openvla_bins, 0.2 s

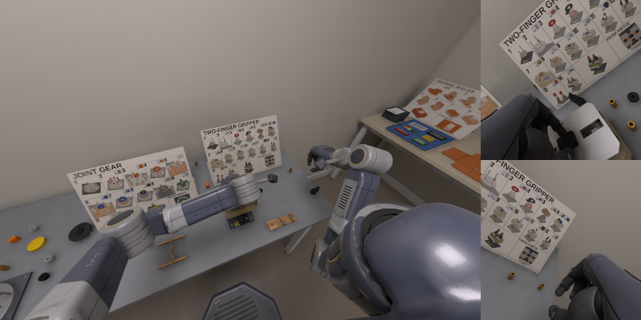R 282 25 634, -3 56 83, -18 -82 55, 5, tips 15 33 124, 16 62 125, 6 44 74, -10 40 66, -22 39 60. L -12 137 645, 0 69 72, 36 68 -64, 9, tips 15 -29 124, 15 -61 126, 7 -45 63, -10 -43 56, -22 -42 51. Base. Head -20 46. Camera 725, 0 -70 -72

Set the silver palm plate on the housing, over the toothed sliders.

128 128 128 128 128 128 14 128 128 128 128 128 128 128 128 128 128 128 128 128 128 128 129 130 130 129 129 127 0 128 128 128 128 128 128 128 128 128 128 128 128 128 128 128 128 128 128 128 128
